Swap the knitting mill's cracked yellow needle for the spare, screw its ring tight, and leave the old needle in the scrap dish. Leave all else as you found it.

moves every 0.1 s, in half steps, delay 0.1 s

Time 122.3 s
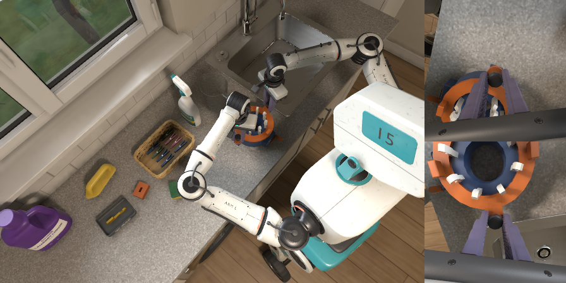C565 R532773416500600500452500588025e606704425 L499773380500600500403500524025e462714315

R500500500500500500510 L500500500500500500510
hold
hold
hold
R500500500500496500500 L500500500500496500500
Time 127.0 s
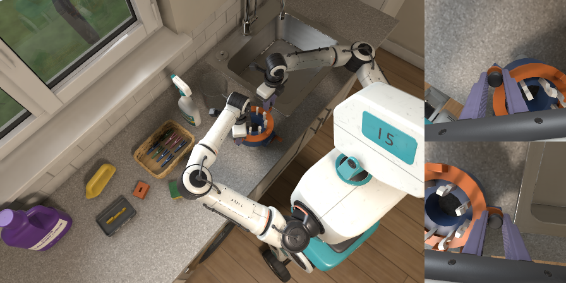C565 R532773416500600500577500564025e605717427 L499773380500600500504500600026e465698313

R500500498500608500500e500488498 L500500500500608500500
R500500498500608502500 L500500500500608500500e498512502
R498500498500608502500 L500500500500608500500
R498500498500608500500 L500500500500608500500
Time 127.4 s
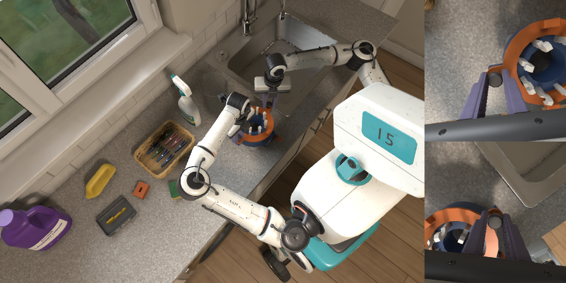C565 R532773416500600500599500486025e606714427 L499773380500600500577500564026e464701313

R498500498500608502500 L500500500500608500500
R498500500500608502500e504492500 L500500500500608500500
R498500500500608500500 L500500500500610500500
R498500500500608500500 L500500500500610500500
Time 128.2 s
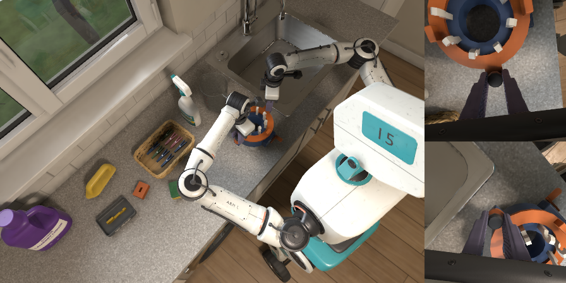C565 R532773416500600500476500403025e606711427 L498773380500600500556500417026e463708314

R498500500500608500500e500488498 L500500500500608500500
R498500500500608500500 L500500500500608500500
R498500500500608500500 L500500500500608500500
R500500500500608498500e498486496 L500500500500608500500
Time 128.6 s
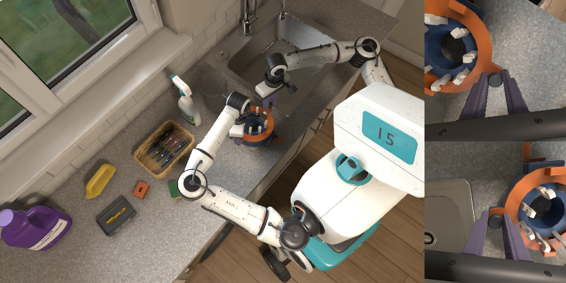C565 R532774416500600500412499452025e606709427 L498773380500600500477500403026e462710314

R500500500500610498500 L500500500500610500500
R500500500500610498500 L500500500500610500500e498504498
R500500500500608498500 L500500500500608500500
R500500500500610500500e498486496 L500500500500608500500
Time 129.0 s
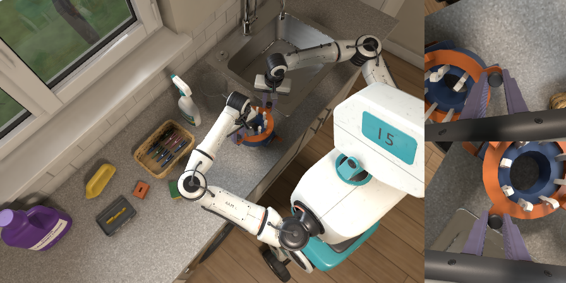C565 R532774416500600500405500533025e607707426 L498774380500600500412500452026e462712315

R500500500500608500500 L500500500500608500500
R500500500500574500500 L500500498500574500500
R500500500500530500500 L500500498500530500500
hold
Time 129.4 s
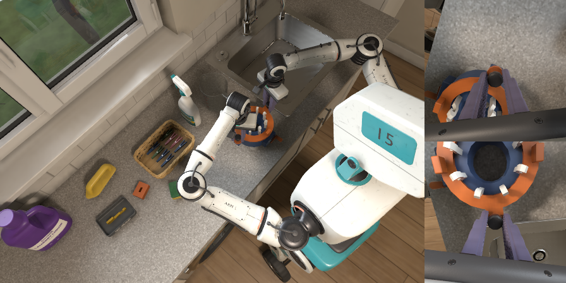C565 R532774416500600500449500586026e606705425 L499773380500600500402500520026e462714315

hold
R500500500500504500525 L500500500500502500525
hold
hold
hold
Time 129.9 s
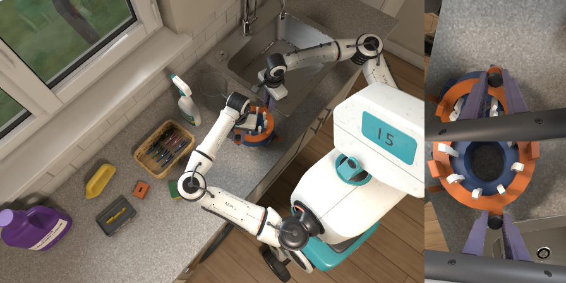C565 R532774416500600500452500587025e606705425 L499773380500600500403500522026e462714315

hold
L500500500500502500500
R500492500 L500494500
R500474500 L500476500
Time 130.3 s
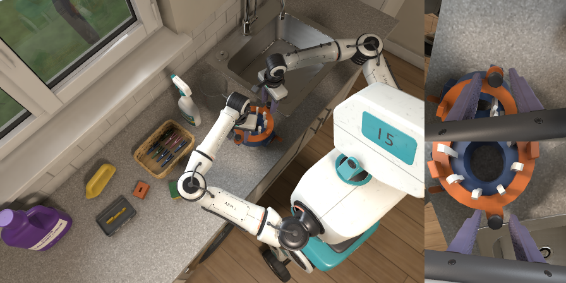C565 R532773416500600500452500588050e606705425 L499773380500600500403500524051e462714315

R502454500500498500500 L500454500500498500500
R502438500500492500500 L502438498500492500500
R504430500500482500500e503464488 L503430494500482500500
R514430499500466500500 L501430486500466500500
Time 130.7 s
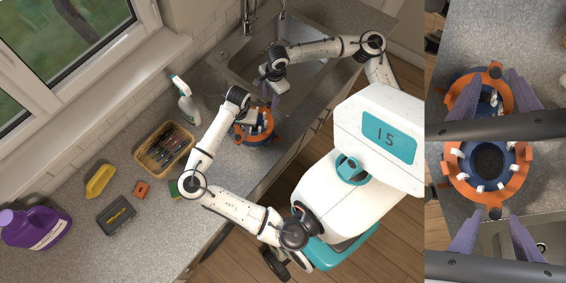C565 R532762416500600500449500586050e607701424 L499762380500600500402500519051e462710315

R526434497500452500500 L503434474500452500500e504458482
R540442498500448498500 L504440460498448500500e501448466
R551450497500448498500 L507450448498448500500e501446456
R559458496500450500500 L508458441500450500500e497460449
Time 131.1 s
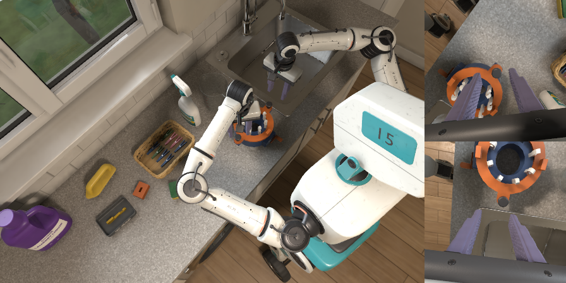C565 R539748415500600500422500562050e611695423 L499748373500600500401500484051e463700311

R559466496498458500500 L508466443500458500500
R547476497498472498500 L505476454498472500500
R530486499500484498500 L503486470498484498500
R512494501 L501494486
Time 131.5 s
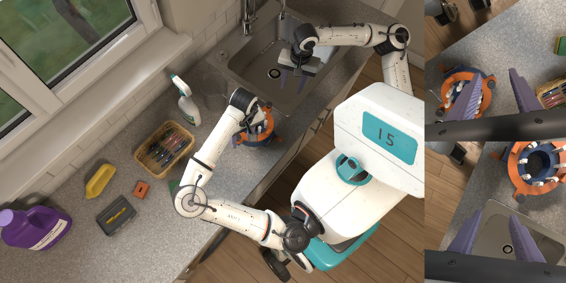C565 R550741415499600500408499538050e622694424 L501741361500600501410500457051e462694301

R504498500
hold
hold
hold
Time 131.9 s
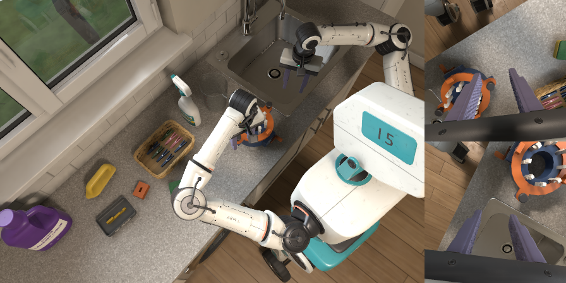C565 R551741415500600500407500537050e623694424 L501741360500600500410500456051e462694299

hold
hold
hold
hold
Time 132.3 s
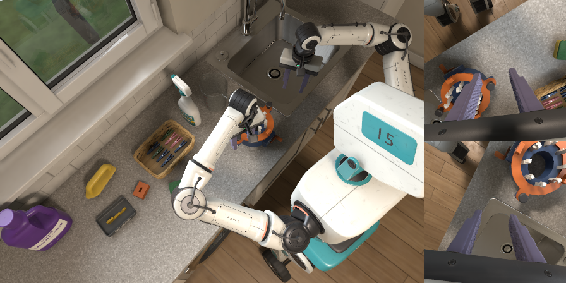C565 R551741415500600500407500537050e623694424 L501741360500600500410500456051e462694299

hold
hold
hold
hold
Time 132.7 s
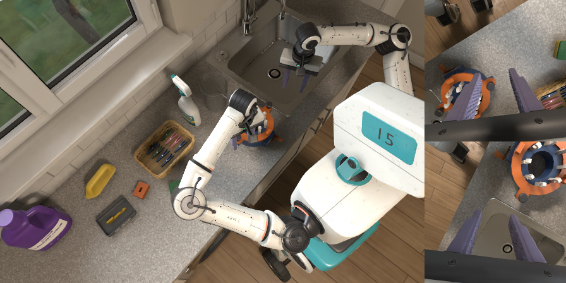C565 R551741415500600500407500537050e623694424 L501741360500600500410500456051e462694299

done
